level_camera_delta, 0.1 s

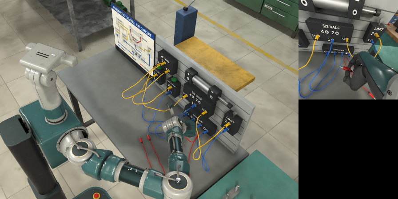R 163 1112 810, -17 91 38, 96 7 28, 0, tips 19 36 106, 19 56 108, 6 45 63, -10 43 55, -22 42 51. Base. Camera 1277, 0 74 67, 100 0 0

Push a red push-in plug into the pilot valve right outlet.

R503489520500536500499t502518489i504483488m500500499r500500500l500500500
